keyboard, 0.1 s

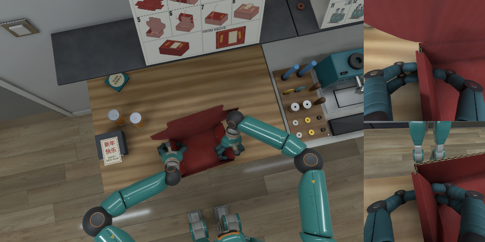R 213 1174 47, 2 81 -59, -99 -8 -14, 25, tips 0 -20 128, 12 20 131, -12 26 131. L -47 1172 104, -2 80 60, 99 -8 14, 25, tips 0 23 130, 12 -20 130, -12 -18 130. Base. Camera 1193, 0 98 18, 100 0 0

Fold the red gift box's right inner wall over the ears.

R> f1 L> f1
